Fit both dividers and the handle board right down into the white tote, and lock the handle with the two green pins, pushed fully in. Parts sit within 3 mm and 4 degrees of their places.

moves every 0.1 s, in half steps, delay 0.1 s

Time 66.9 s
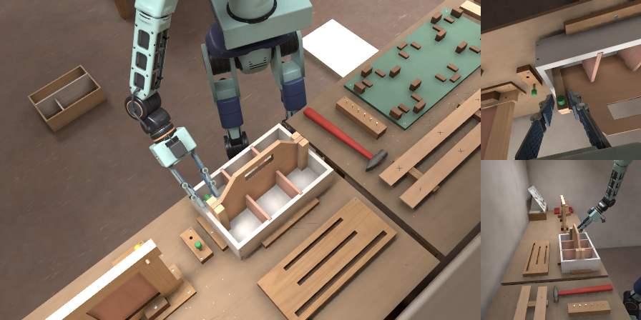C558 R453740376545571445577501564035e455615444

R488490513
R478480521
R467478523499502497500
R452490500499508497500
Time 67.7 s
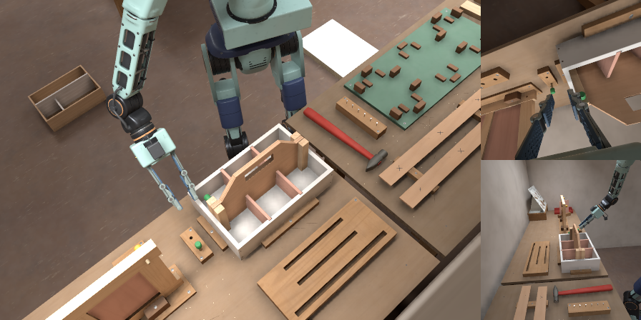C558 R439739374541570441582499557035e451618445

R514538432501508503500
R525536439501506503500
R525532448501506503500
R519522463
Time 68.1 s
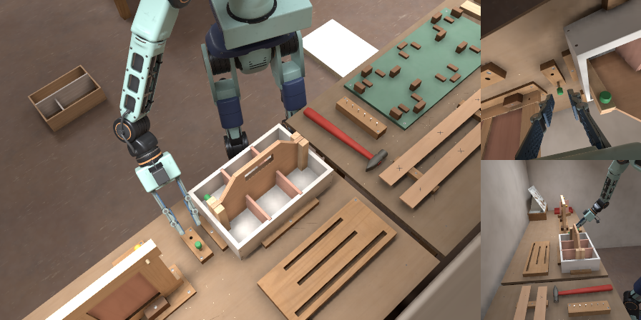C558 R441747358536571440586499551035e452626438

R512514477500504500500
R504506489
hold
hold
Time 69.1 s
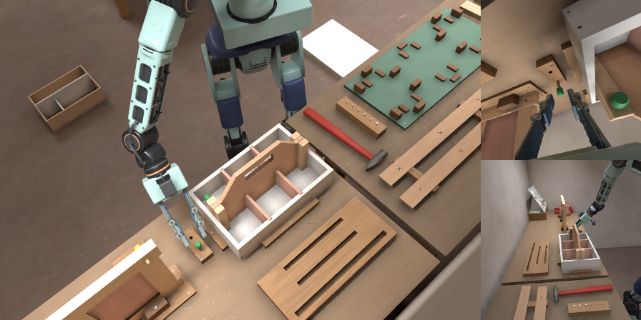C558 R444751353535571439587500549035e454631435

R511518483
R507512488
R505506493
hold
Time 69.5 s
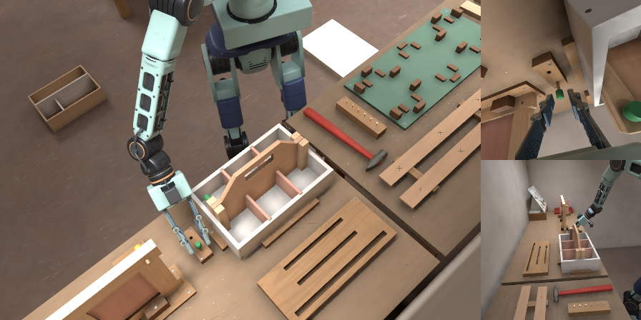C558 R446754349535570437587501549035e454635433

hold
hold
R500500500500500500465
hold
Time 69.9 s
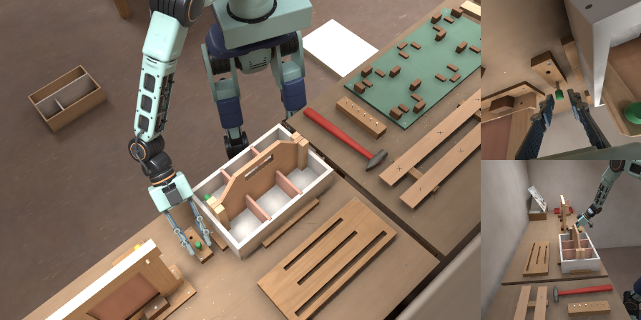C558 R446755349535570437587501549035e455635433

hold
hold
hold
hold
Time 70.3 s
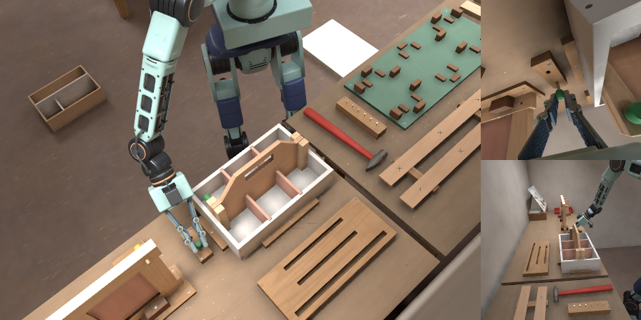C558 R446755349535570437587501549016e455635433

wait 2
R499488502
R499476502
R499454502
R496436505499496502500
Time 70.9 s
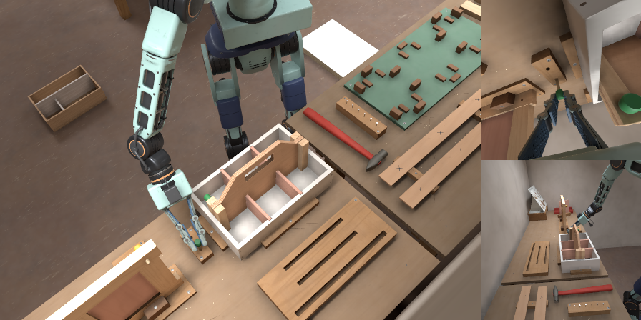C558 R446751349534570437587501549016e455633434

R486422518497488507500
R478420534492476514500
R470418553485462522500
R475424568478450528500
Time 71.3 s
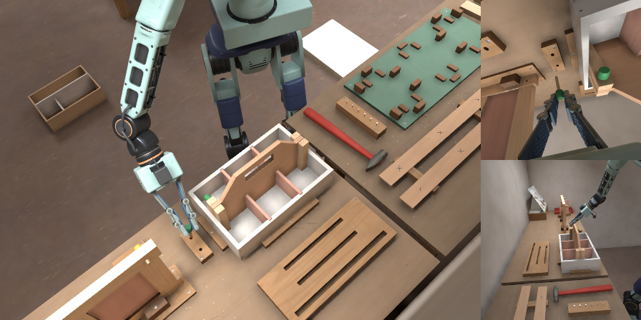C558 R442734354536570438580511559015e457621439

R496452580468436537500
R523482587459426542500
R539498591456422545500
R542500593454420544500
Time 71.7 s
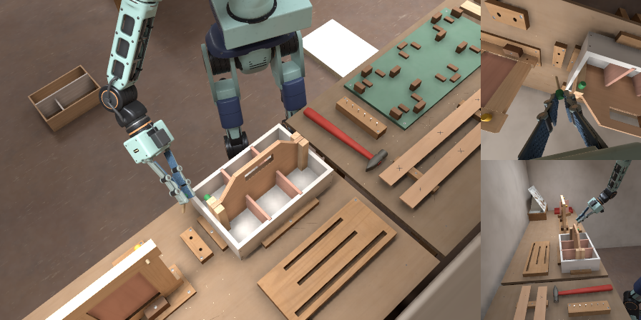C558 R443726372546566441537546580015e453612448

R546502594454418544500e479484530
R551506592452420543500
R563510595449422540500
R577514592449426536500
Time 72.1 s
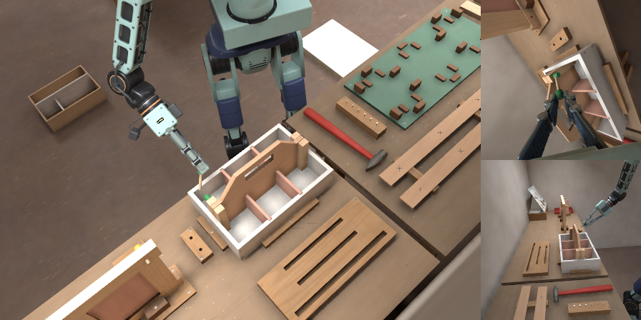C558 R453726392558563448472574561015e450607455

R585520588448432533500
R591522584449434529500
R590522582453436526500
R589522579454438524500
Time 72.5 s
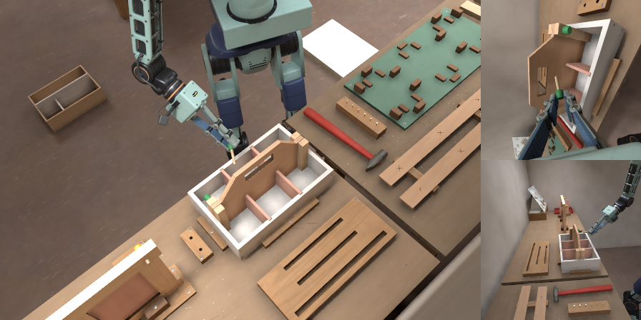C558 R469730409566560455439578514015e447605459

R579520571456446523500
R570518563461452521500
R561518553470460516500
R551520540478470511500
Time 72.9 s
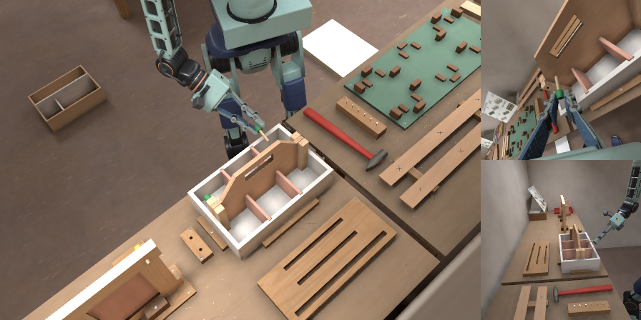C558 R488734426573559465432560458015e446606459

R544524529488482508500
R537526519494492504500
R530524512497496501500
R519518507
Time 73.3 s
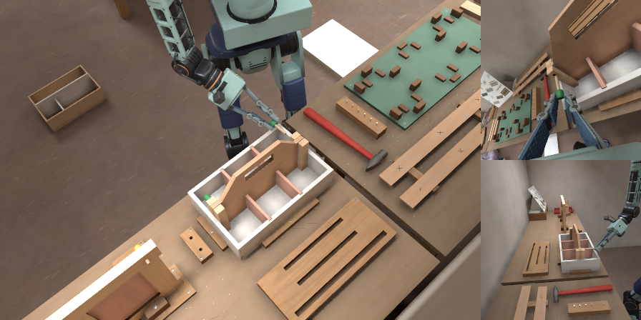C558 R497739432574559468435553446015e445610456

R511510504
hold
hold
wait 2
R499500497
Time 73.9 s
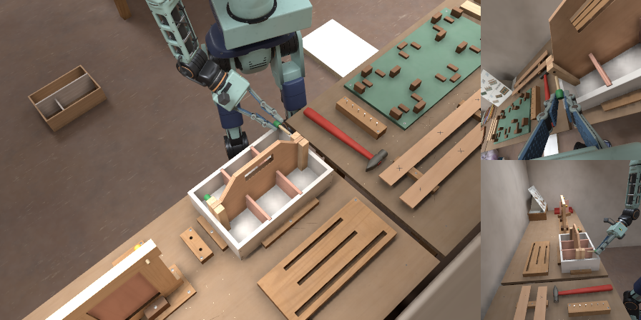C558 R500741433574559469435553445015e444612454

R501500496
R504498495502500501500
R505498493503500503500
R506498491
